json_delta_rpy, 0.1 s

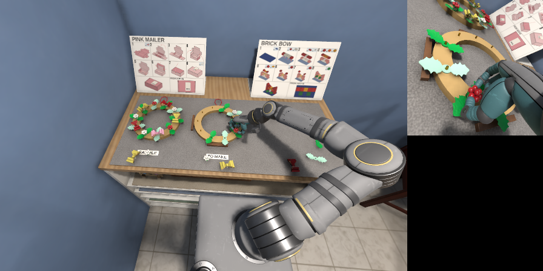R 482 36 887, -14 11 -98, 63 78 0, 12, tips 14 22 90, 15 55 91, 5 37 54. Base. Camera 12 162 1503, 58 3 -81, 6 -100 0

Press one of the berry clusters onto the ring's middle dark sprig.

{"arm": {"position": {"x": 0.9, "y": -0.7, "z": -1.8}, "grip": 0.00}}
